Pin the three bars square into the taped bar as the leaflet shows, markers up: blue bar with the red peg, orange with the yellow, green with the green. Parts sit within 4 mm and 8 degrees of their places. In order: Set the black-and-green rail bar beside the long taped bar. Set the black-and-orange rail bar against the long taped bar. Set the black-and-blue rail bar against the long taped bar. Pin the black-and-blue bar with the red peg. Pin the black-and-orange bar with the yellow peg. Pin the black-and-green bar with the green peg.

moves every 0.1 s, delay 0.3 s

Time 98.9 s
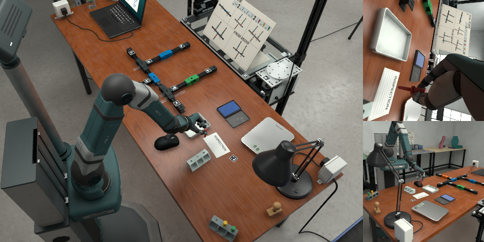C553 R523794455569572488517501599000t516536624i516558625m507545563e449678405

R473502563500488500500
R471501562501488500500
R469502561501489500500
R468502560501489501500
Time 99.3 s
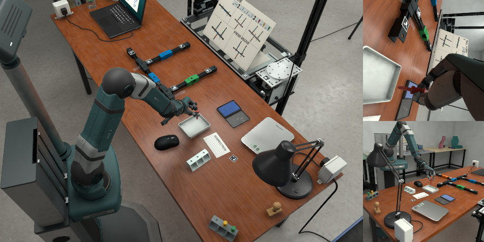C553 R514795481570572501498501600000t516536624i516558625m507545563e448681415

R467502560500489501500
R465502559500490500500
R464502558501490500500
R462502557501490500500
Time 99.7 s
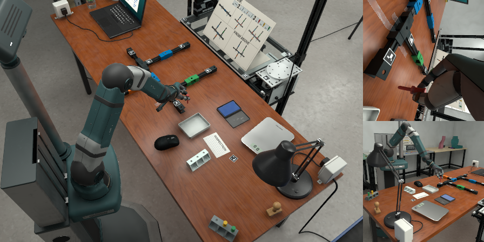C553 R503795507568572512482500598000t516536624i516558625m507545563e445686425

R461502555501490500500
R460502554501491500500
R458502553501491500500
R457502552500491500500
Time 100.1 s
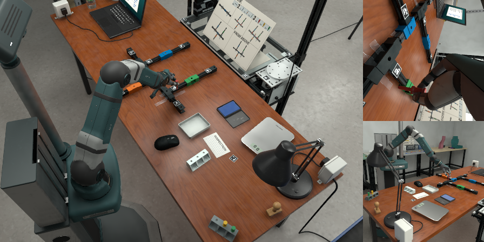C553 R489796531566572522468500595000t516536624i516558625m507545563e440693436

R456502551500491500500
R455502550501492500500
R453502548501492500500
R452502547501492500500
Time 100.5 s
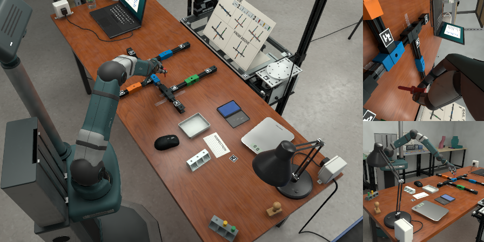C553 R473796554563572530456501590000t516536624i516558625m507545563e435703446

R457501541501493500500
R465502531501495500500
R476501519501497500500
R488501509t502509497i501492497
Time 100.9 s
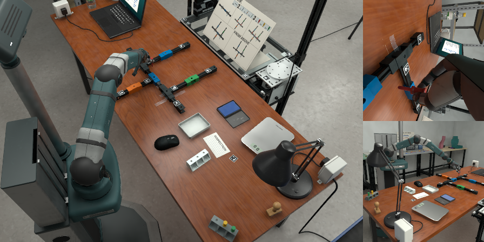C553 R454797575559572537446500584000t516536624i516558625m507545563e428716455

Rt502508498i501493498
R499500500500500500500t501505499i500496499
Rm500499501
Rm500499502
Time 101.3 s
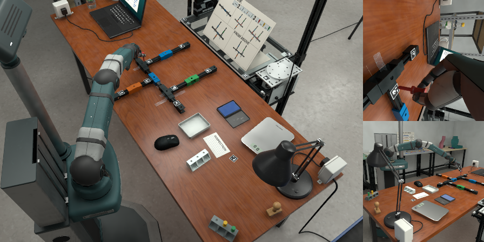C553 R444797584556572541441500581000t516536624i516558625m507545563e424725459

R497503500500499500500
R491508502
R490508503500499500500
R495504502
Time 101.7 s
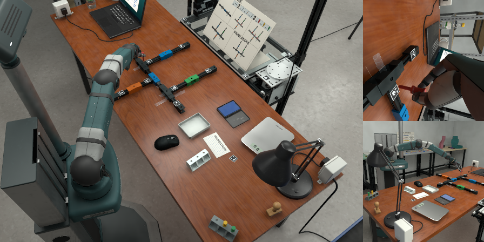C553 R444797584556572541441500581001t516536624i516559625m507544564e424725459

hold
hold
R499500500
hold
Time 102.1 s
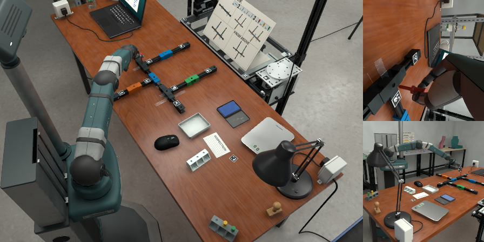C553 R441800585556572541440500580001t516536624i516559625m507544565e423728460

hold
R499500500
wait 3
R501503499
R501506499
R500508500t500504499m500500501
R500507500
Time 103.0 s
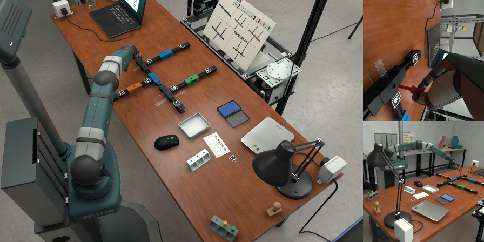C553 R440800585555572542440500580001t516536624i516559625m507544565e423728460

R500505499
R501504498
R501504498
R500505499
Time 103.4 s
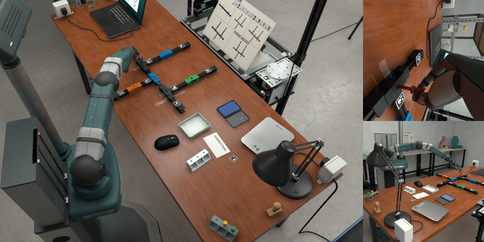C553 R440803585555572542440500580001t516536624i516559625m507544565e423729460

R500504500
hold
hold
hold
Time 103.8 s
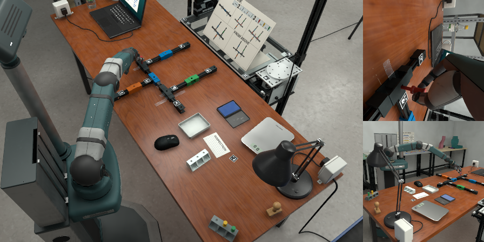C553 R441805585556572541440500580001t516536624i516559625m507544566e423730460

R499505501
R499511501
R499514501
R500512501
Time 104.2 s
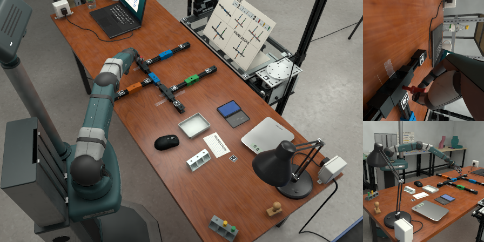C553 R441805585556572542440500580001t516536624i516559625m507544566e423730461

R500507500
hold
Rt499506498i501494498
R500501500500500500500t499505499i501495499
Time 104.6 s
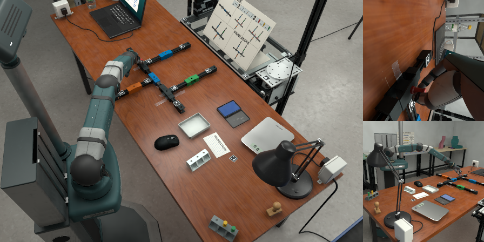C553 R441810585555572542440500580001t516536624i516559625m507544566e423734461

Rt500504499i501496499
Rt500501500i500499500
R500500500t501499500i500501500
Rt501497500i500503500
